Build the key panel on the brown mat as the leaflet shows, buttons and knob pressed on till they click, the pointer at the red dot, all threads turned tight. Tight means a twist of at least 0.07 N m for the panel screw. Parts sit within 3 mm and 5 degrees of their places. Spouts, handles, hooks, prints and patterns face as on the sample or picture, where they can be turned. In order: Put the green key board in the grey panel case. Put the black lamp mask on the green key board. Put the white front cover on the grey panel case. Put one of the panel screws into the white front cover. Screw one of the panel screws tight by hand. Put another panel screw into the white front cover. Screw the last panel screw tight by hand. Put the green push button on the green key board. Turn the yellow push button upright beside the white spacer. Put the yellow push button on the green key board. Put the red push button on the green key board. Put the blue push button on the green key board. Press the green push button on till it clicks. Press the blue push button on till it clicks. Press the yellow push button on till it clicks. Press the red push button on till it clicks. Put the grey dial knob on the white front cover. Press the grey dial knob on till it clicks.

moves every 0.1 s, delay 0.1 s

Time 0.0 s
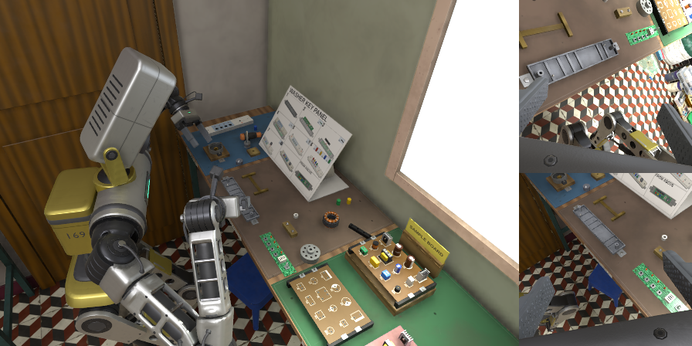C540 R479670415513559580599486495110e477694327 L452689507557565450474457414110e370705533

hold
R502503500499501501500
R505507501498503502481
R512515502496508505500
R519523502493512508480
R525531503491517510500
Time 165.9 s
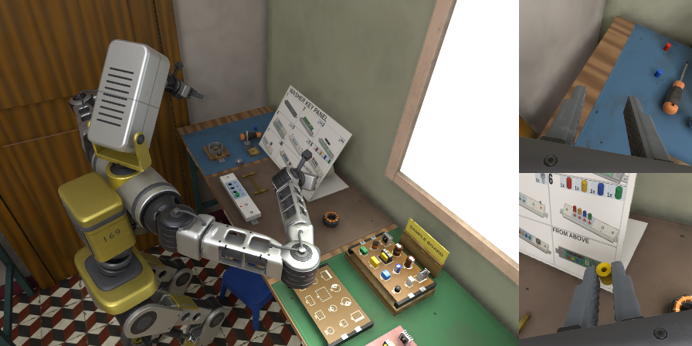C540 R540702478543556571588494452014e523672367 L435691604560559554567501426040e341669538

R449492486489496494500
R452496489485494493500
R458500491481492491500
R467504494477490490500e508484533
R476509497475488489500e506483537
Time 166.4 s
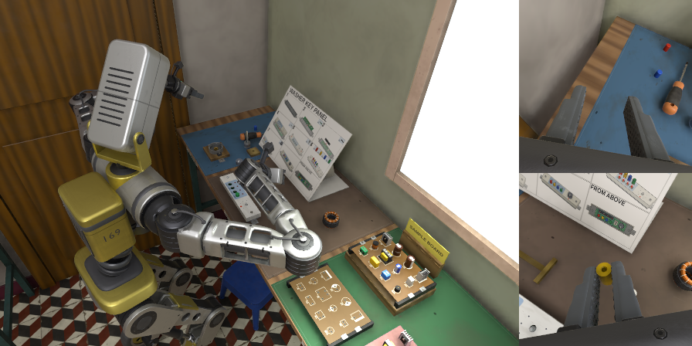C540 R516699472545566560589471465014e524668373 L435691604560559554567501426040e341669538

R485511501474487489500
R491513503474487491500
R496514504474486492500
R500515505474486492500
R502516505474485493500
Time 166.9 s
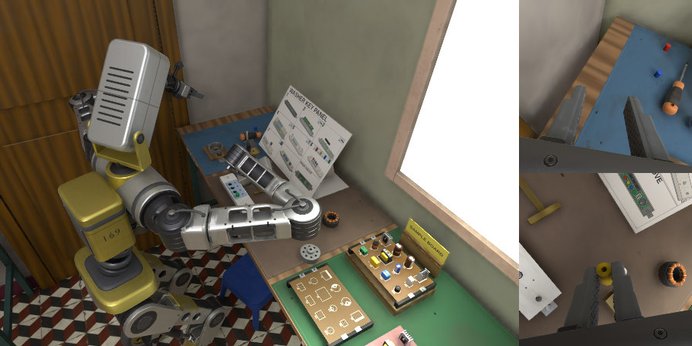C540 R510706473546581536586449507014e526661392 L436691604560559554567501426040e341669538

R503517505474485495500
R505517506475484496500
R506517506475484497500
R507518505474484498500
R507519505474484498500
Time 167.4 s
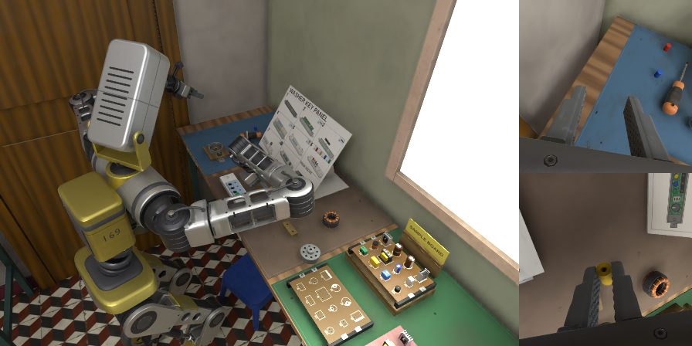C540 R512715475546588508573457553014e524659408 L435691604560559554567501426040e341669538

R507521505474484500500
R507523505475484501500
R506524505477486502500
R505524503480488502500
R504519502486491502500
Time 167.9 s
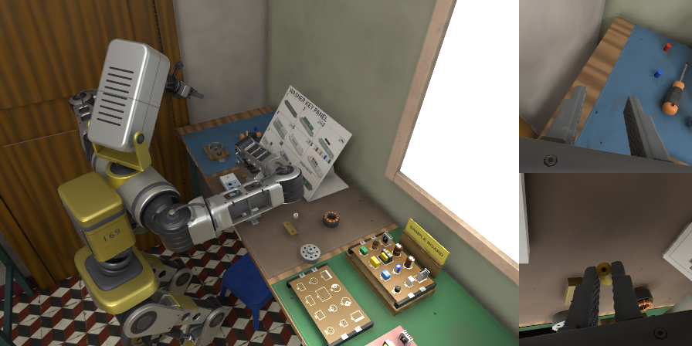C540 R516727478547586481554490584014e519662423 L435691604560559554567501426040e341669538

R503513502492494501500
R501506501496497500500
R500502500499499500500
hold
hold
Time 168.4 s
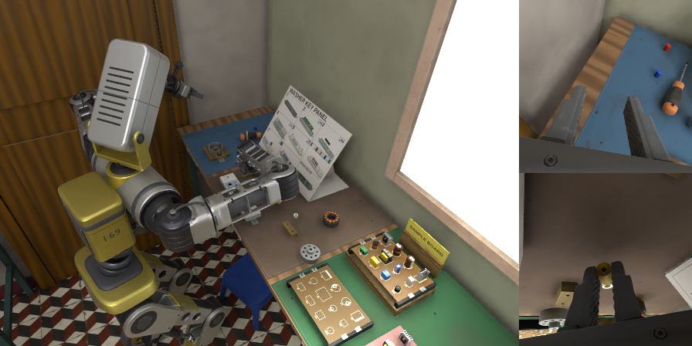C540 R517732478547584475547500588014e516665428 L435691604560559554567501426040e341669538

R500503501
R500507501
R500511500
R500512500
R500510500
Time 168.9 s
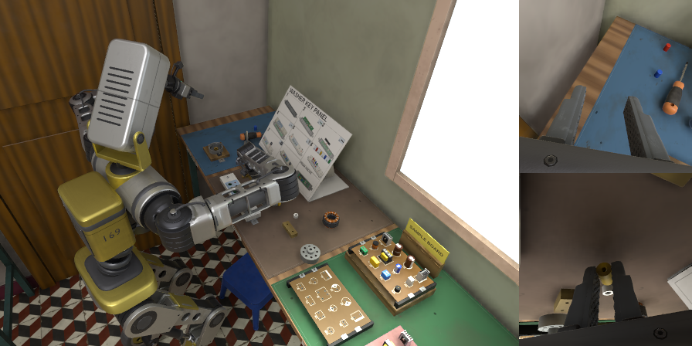C540 R517735479547585475547500588014e516666428 L435691604560559554567501426040e341669538

R500507500
R500505500
R500503500
R500502500
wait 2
R500501500500500500512
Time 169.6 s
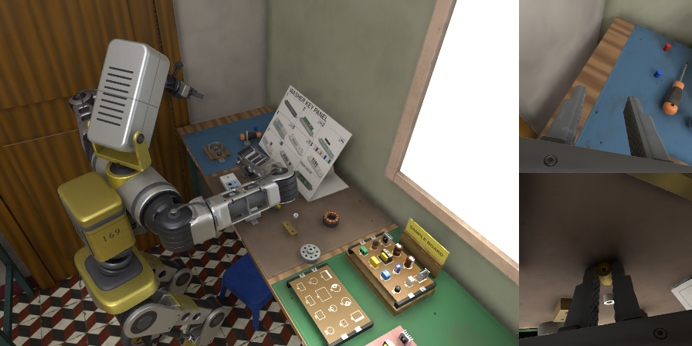C540 R517738479547584475547500588014e516668429 L435691604560559554567501426040e341669538

hold
hold
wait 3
R500498500
R500495500
R500490500501500502500
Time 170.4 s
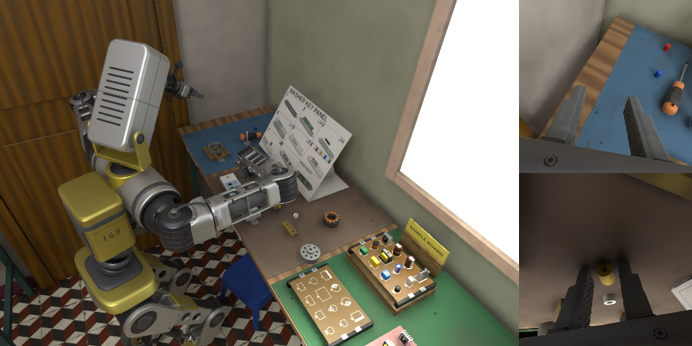C540 R517738478547584475547500588026e516668429 L435691604560559554567501426040e341669538

R500487500502500504500
R500488500504500509500
R500490500507500514500
R500493500511501520500
R500495500513501524504
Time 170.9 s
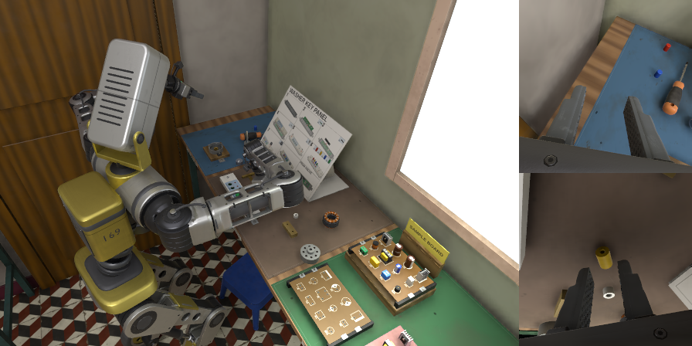C540 R517732479533593482547500588026e519665423 L435691604560559554567501426040e341669538

R499497500514500527500
R499498500515500528503
R499498500515500527500
R500497500515500527504
R500497501514501527500
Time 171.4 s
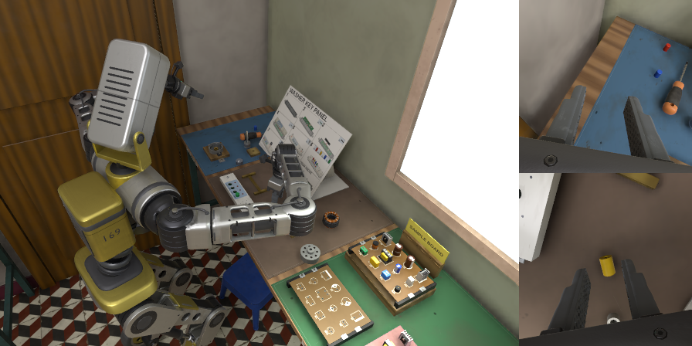C540 R517730479486599509548499588037e525671403 L436691604560559554567501426040e341669538

R500497500514501527500e501516481
R500497500513500525500
R500496500511500521500
R500498500508500515500
R500499500505500509503
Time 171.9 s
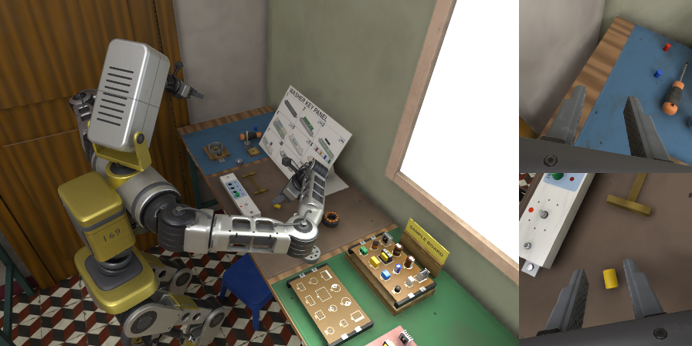C540 R517728479446579530549500587037e526680393 L436691604560559554567501426040e341669538

R500500500502500504500
hold
R500500500500500500500
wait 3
R500504500500500500497
R500508500
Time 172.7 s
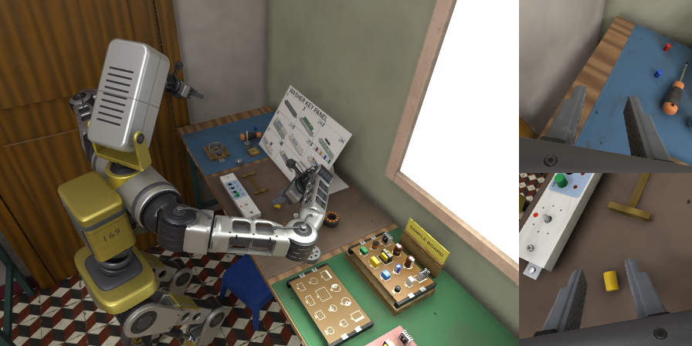C540 R517728478442575532549500587040e525682393 L435691604560559554567501426040e341669538

R501513499500500500497
R502516499
R501515499500500500497
R500512500
R500509500500500500497
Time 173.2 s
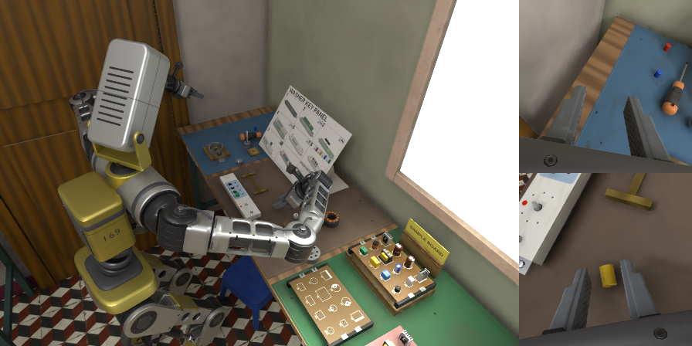C540 R517735478442574533549500587031e525685393 L436691604560559554567501426040e341669538

R500506500
R500502500500500500497
hold
hold
R501500500500500500497
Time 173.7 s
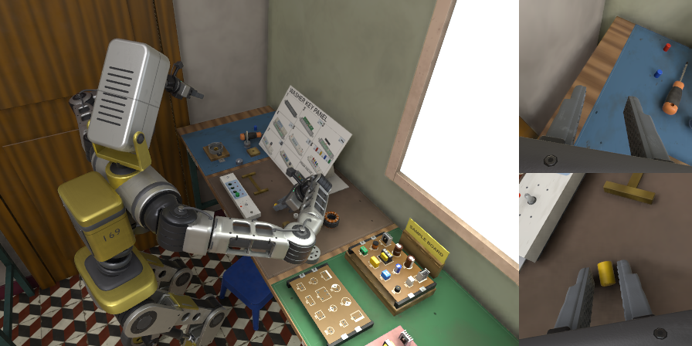C540 R517737478442574533549500587025e524686393 L435691604560559554567501426040e341669538

hold
R500500500500500500497
hold
R500500500500500500497
hold
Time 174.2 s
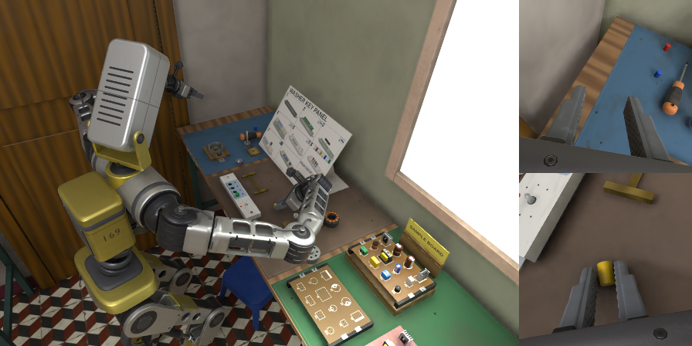C540 R517737478442574532548500587019e524686393 L435691604560559554567501426040e341669538

R500500500500500500497
hold
R500500500500500500497
hold
hold
R500500500500500500497
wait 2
R500498500
R500494500
R500490500501499498500
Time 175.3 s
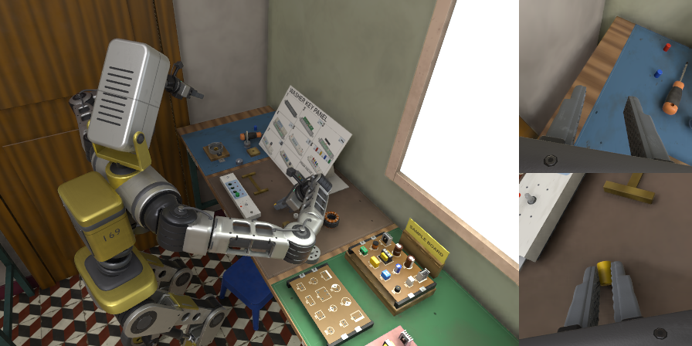C540 R517737478441574532548500587014e524686393 L435691604560559554567501426040e341669538

R500487500503498496500
R501489501507495492500
R501492501511491488500
R501496501514488484500
R502498501515486481500
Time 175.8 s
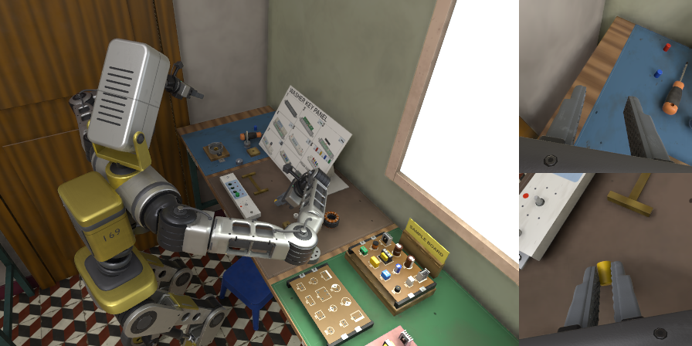C540 R518732478448578535541486590014e525683390 L436691604560559554567501426040e341669538

R502501501515485479500
R502501501515484478500
R502501501514484478500
R502500501513484478500
R501501501512485477500e499496487
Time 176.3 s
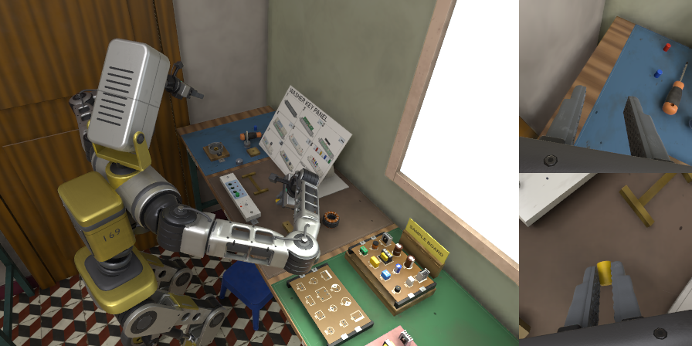C540 R519731479468583546503453588014e525682383 L435691604560559554567501426040e341669538

R502501501511485476500
R502500501510484476500
R502500501509484476500
R502500501508485476500
R502500501507485475500
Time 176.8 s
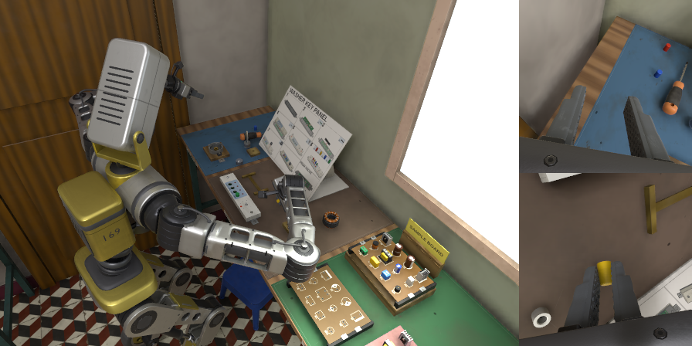C540 R520732480490582556456446572014e524681377 L436691604560559554567501426040e341669538

R502500501506485474500
R502500501505485474500
R502499501505486473500
R502499501504487473500
R502499501503488476500
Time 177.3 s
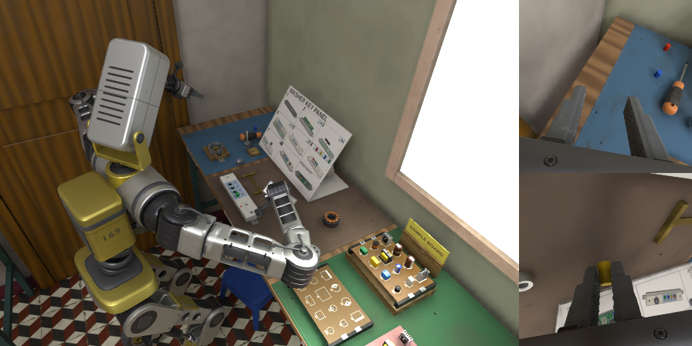C540 R521731480512575565418470550014e523682373 L435691604560559554567501426040e341669538

R502499501502490479500
R501499500501493485500
R501500500500496490500
hold
R500500500500499499500
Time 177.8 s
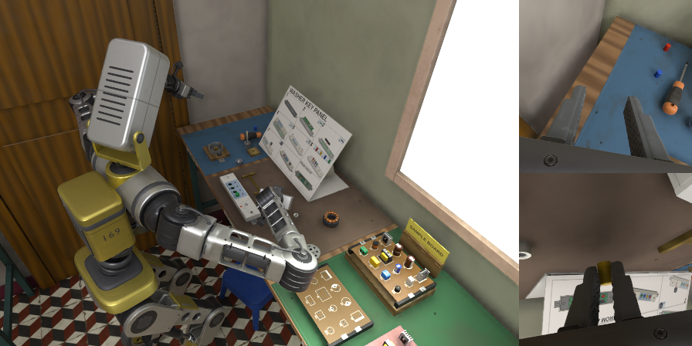C540 R521731480525567570406499535014e523683372 L435691604560559554567501426040e341669538

hold
hold
R500503500
R500507500
R500511499
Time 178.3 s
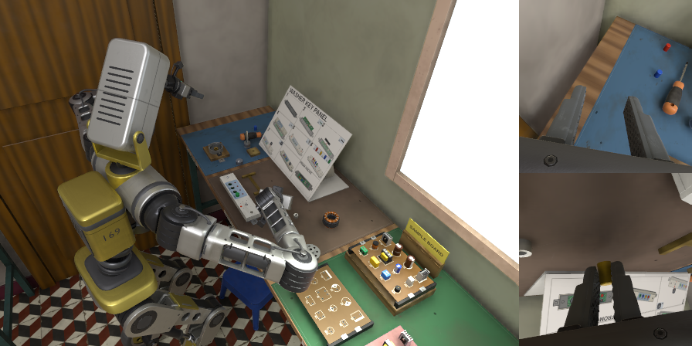C540 R521731480525567570406500534014e523683372 L435691604560559554567501426040e341669538

R500511499
R500510499
R500507500
R500505500
R500503500
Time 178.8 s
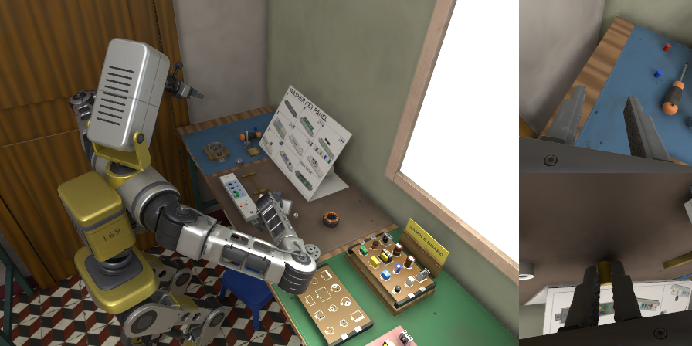C540 R521736480525567570406500534014e522686372 L435691604560559554567501426040e341669538

R500502500
hold
hold
R500502500499500500512
hold
hold
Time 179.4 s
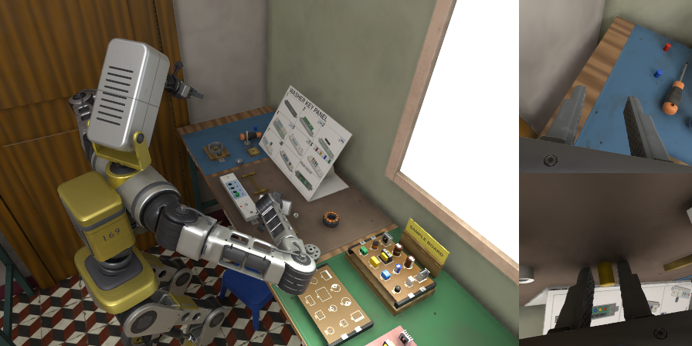C540 R521737480526567570406500534026e522686372 L435691604560559554567501426040e341669538

hold
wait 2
R500498500 L504501495
R500494500 L508502489499501501500
R500486500 L515504480499502503500
R500479500501501501500e503487498 L522505471499503505500
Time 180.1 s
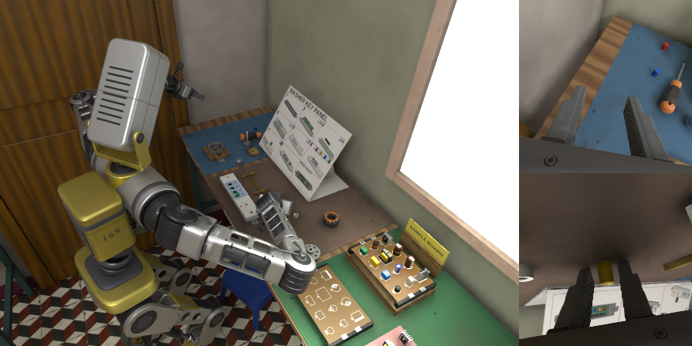C540 R521736480525567570406500534026e522686372 L437692602560560554567501426040e341669538

R501473498501504504500 L528508462498504506500
R502471495501508507500 L531509458497505506500
R503473492502514513500 L532510456497505506500
R505477489504521519500 L533511455497505506500
R506482486505526523500 L533512455497505506500
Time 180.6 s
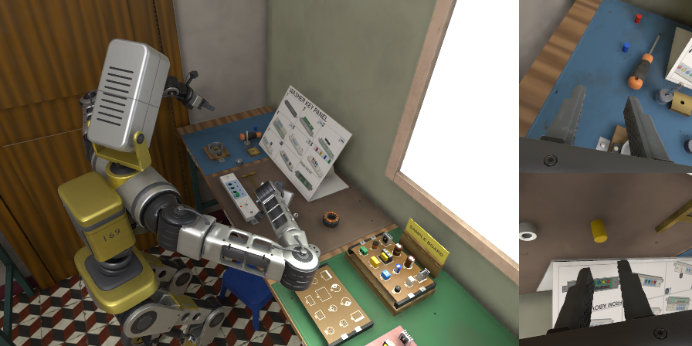C540 R522723478526568568411489545026e523679370 L451696582557567547561504421040e350670542

R506487485505528525500 L533512456497505506500e533502510
R507490484506530526500 L532512456498506506500e535499509
R507490484506531525500 L532512455497506506500
R507492484506531524500 L532512456497505506500
R507490485506532523500 L532512456497505506500
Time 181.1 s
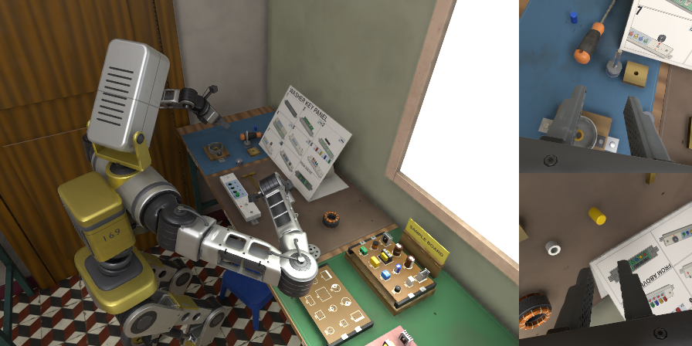C540 R525716470528574561458452577026e521678365 L468702558553575539552507415040e368672547

R507493484506532523500 L532513456497506505500
R506493484506533523500 L532513456497506505500
R506494484506533522500 L532513456497506505500
R507494484507533521500 L532513456497506505500
R507494484507534520500e497494492 L532513456497506505500e545501488
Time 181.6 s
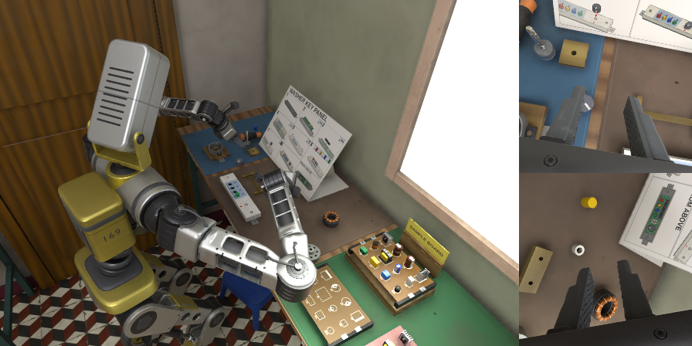C540 R529711462530580553529440574026e520676361 L485709535549582529542507410040e393674546

R507495484507535520500 L532513456497506505500e545501484
R507495484507535519500 L532513456497506504500e542502482
R507496483507535518500 L531514456496506504500
R507496484507535518500 L531514456496506504500
R506497484507535517500 L532513456497506504500
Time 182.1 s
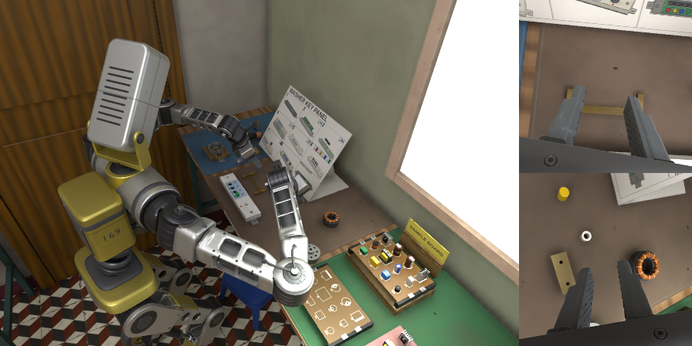C540 R532709453531584545583453530026e518674357 L502716511544588519532505405040e416675537

R507498484507536516500 L532514456497507504500
R507499483507537515500 L531514457497506504500
R507499484508537515500 L527514461497506503500
R506500484508536514500 L524512466497505502500
R505501485507533512500 L517509476498503501500
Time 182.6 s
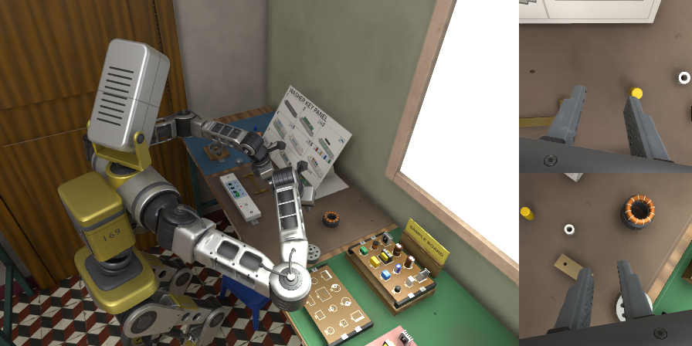C540 R536708444532588536591481464026e517673354 L518723488538592510521502402040e435678520

R505503488506529510500 L510505486499502501500
R504503492504521507500 L505502494
R502502495502513504500
R501501497501506502500 L500500500
hold
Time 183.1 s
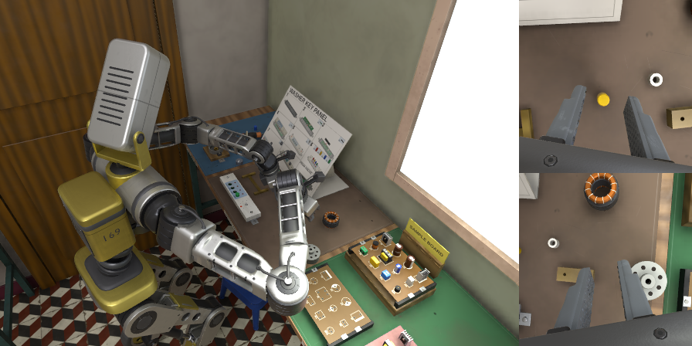C540 R538709438533590529568499426026e515673352 L523726481537593507517500401040e440679513

hold
hold
L500504500500500500494
L501508500500500500486
L501513499
L501516499
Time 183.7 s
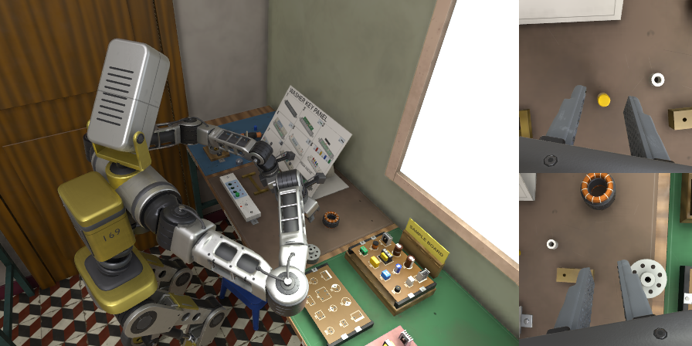C540 R538709438532590529567500425026e515673351 L523728481537593507517500401040e440680513

L500515499
L500512500
L500508500
L500505500
L500503500
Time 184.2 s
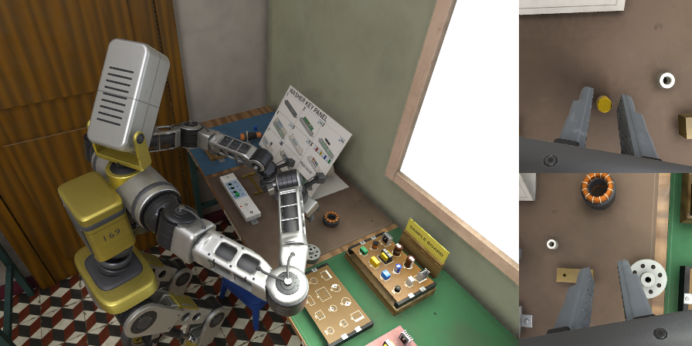C540 R538709438532590529567500425026e515673351 L523734480537593507517500401026e440683512

hold
hold
hold
L500499500500500500497
hold
L500500500499500500497
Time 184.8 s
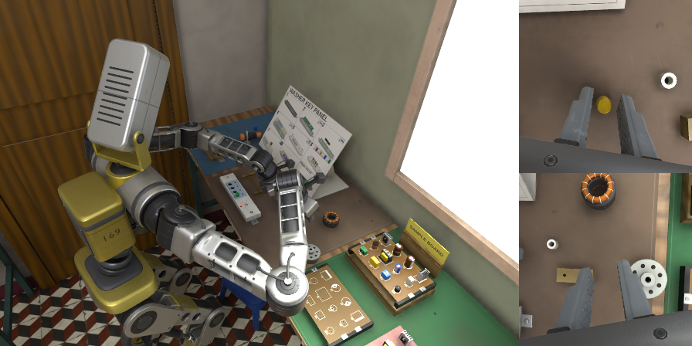C540 R538709438532590529567500426026e515673351 L523735480537593507517500401023e440683512

hold
L500500500500500500497
L500500500
L500500500500500500497
hold
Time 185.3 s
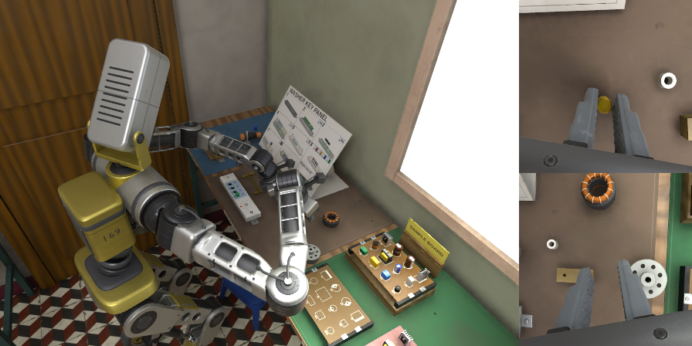C540 R538709438532590529567500425026e515673351 L523735480537593506517500401017e440683512

L500500500500500500497
hold
L500500500500500500497
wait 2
L500498500
L500494500
L498488501
L494483502500499500500
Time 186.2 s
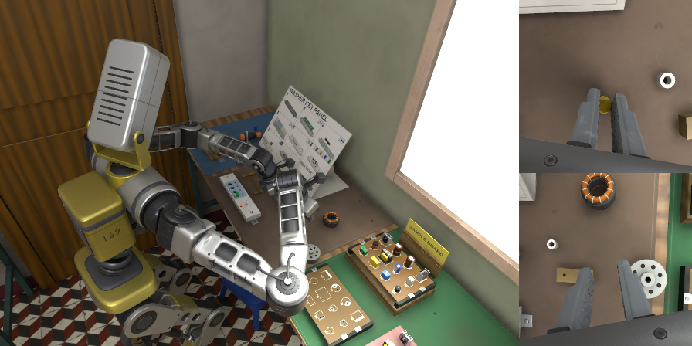C540 R538709438532590529567500425026e515673351 L523734480537593506517500401013e440683512

L486479506500497500500
L476478509500496500500
L465480513500494501500
L458484516500492501500
L453489518500491500500
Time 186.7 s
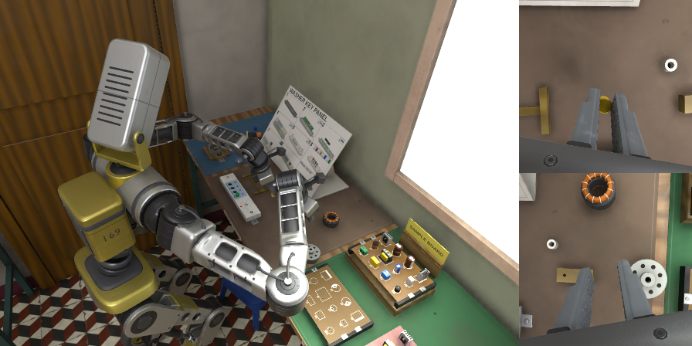C540 R538709438532590529567500426026e515673351 L513724484537593508523500403013e434679521

L451494518500491500500
L451500518500491501500
L452505517500491501500
L457509516500492501500
L464511514500493501500
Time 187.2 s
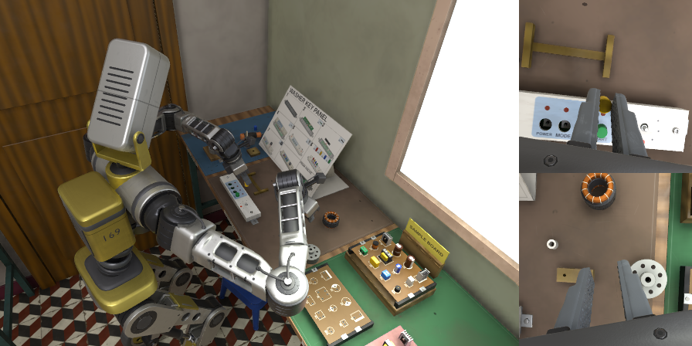C540 R538709438532590529567500426026e515673351 L488721494535593514538500408013e418679536

L475511509500495501500
L485508505
L493504502500499500500
hold
hold
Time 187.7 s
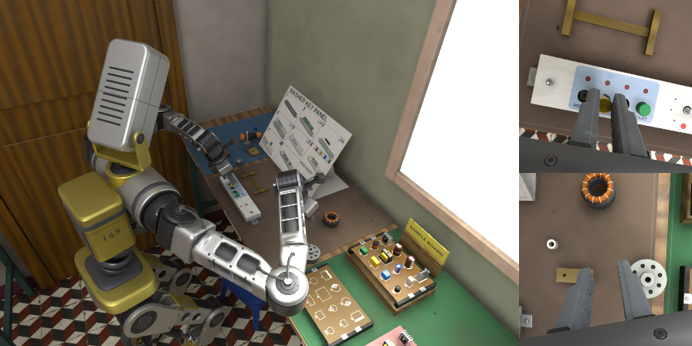C540 R538709438532590529567500425026e515673351 L477725498534593517545500411013e408682540

hold
hold
L501503500
L502506500
L502507499
L501505499
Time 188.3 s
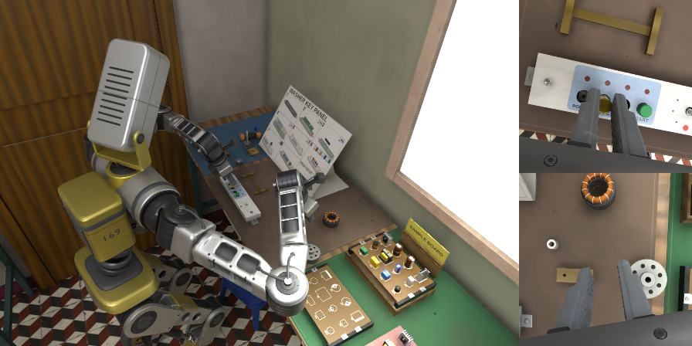C540 R538709438532590529567500425026e515673351 L477727498533593517545500411013e408682540

L501503500
hold
L500500500
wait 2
L500500500500500501500
L500501500499500501500
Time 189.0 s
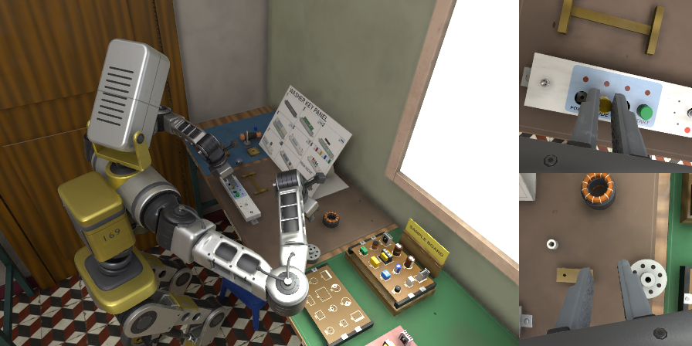C540 R538709438532590529567500426026e515673351 L477728498534593517545500411013e408683540

L500502500499500501500
L500504500499500501500
L500504500
L500503500
hold
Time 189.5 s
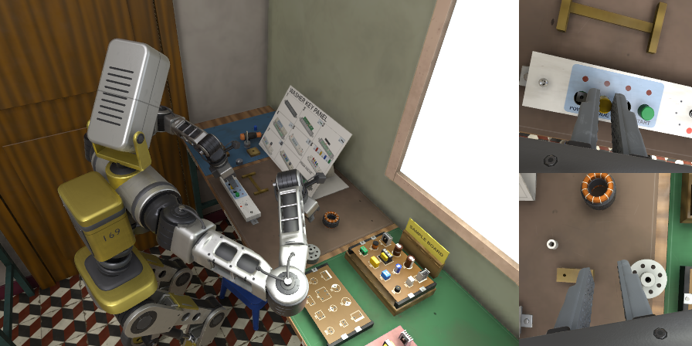C540 R538709438532590529567500425026e515673351 L477729498532594515545499411013e408684540

hold
hold
L500501500
L500502500
L500504500
L500504500
